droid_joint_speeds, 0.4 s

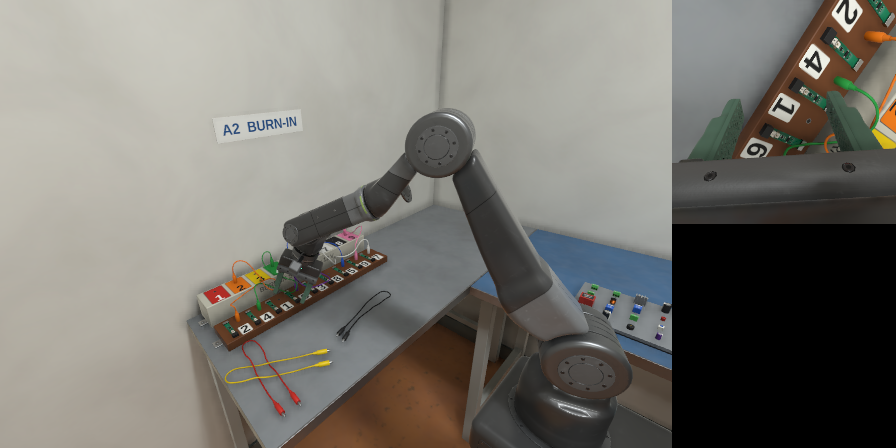R joints -24 42 74 12 42 64, 651 233 905, 29 29 -91, 67 62 41, 69. Torso joints 390. Base. Camera 4 563 1406, 72 -57 -39, -64 -76 -7

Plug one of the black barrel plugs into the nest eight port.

[0.44, -0.10, 0.24, 0.99, 0.66, -0.21, 0.37, 0.000, 0.000, 0.000, 0.000]
